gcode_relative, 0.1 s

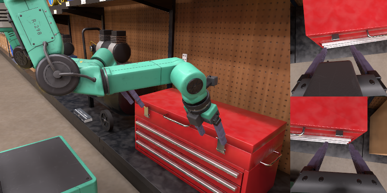R 485 -433 287, 54 3 -84, 6 -100 0, 63. L 463 -65 289, 55 -13 -82, -3 -99 13, 72. Camera -33 -800 613, 56 76 -32, 80 -59 0

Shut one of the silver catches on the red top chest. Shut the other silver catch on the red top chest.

T1 G91 G1 X-3.9 Y0.2 Z9.5 A0.0 B0.0 C0.0 S80.0
T2 G91 G1 X-4.2 Y-0.3 Z9.7 A0.0 B0.0 C0.0 S80.0
